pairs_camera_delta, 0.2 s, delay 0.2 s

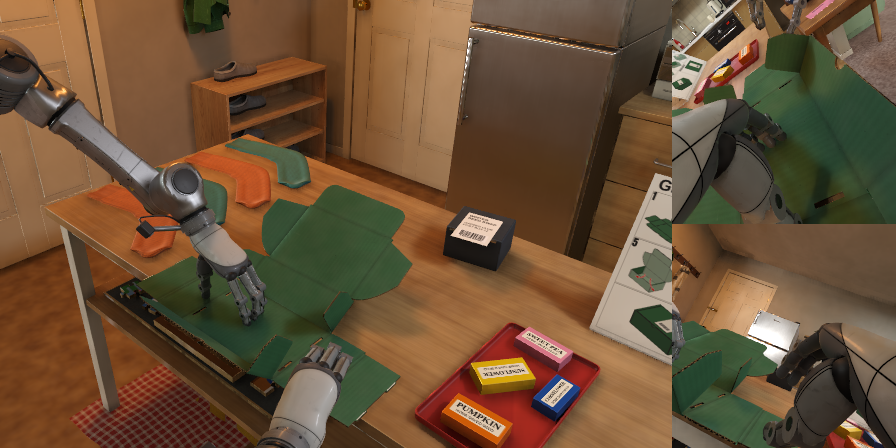R -29 230 852, 15 16 98, 39 -91 9, 51, tips 13 17 134, 25 84 135, 7 84 135, -11 85 131. L -203 149 1091, -1 87 50, -84 -28 47, 99, tips 9 6 134, 25 -108 136, 7 -109 135, -11 -109 131. Base. Camera 700, 3 -86 -50

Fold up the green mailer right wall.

R: position x=+2 y=+10 z=-9 rotation rx=+4.6 ry=+5.6 rz=-8.4 grip=+1 thumb thumb_x=+0 thumb_y=-1 thumb_z=+0 index index_x=+0 index_y=+0 index_z=+0 middle middle_x=+0 middle_y=+0 middle_z=+0 ring ring_x=+0 ring_y=+0 ring_z=+0 | L: position x=-2 y=+5 z=+2 rotation rx=+0.4 ry=-0.5 rz=+1.2 grip=-2 thumb thumb_x=+0 thumb_y=-1 thumb_z=+0 index index_x=+0 index_y=+0 index_z=+0 middle middle_x=+1 middle_y=+4 middle_z=+1 ring ring_x=+0 ring_y=+1 ring_z=+0
